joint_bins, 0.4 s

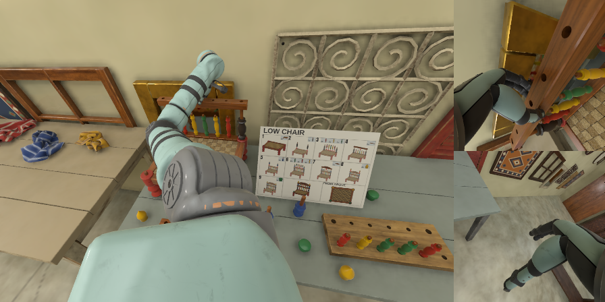R joints 58 -4 22 107 60 -164 63, 534 -211 399, -1 0 -100, 100 0 -1, 81, tips 13 -10 103, 18 89 104, 3 90 105. L joints -34 59 68 82 63 -112 43, 17 817 329, -51 4 -86, -27 -96 12, 30, tips 13 -18 104, 21 -60 105, 5 -61 106. Torso joints 298. Base. Head 81 43. Camera 41 85 711, 6 72 -69, 99 -15 -7

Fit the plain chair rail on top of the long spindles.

128 128 128 128 128 128 128 255 128 128 128 128 128 128 128 128 128 129 126 126 127 126 132 127 46 128 128 128 128 128 128 128 128 128 128 128 128 128 128 128
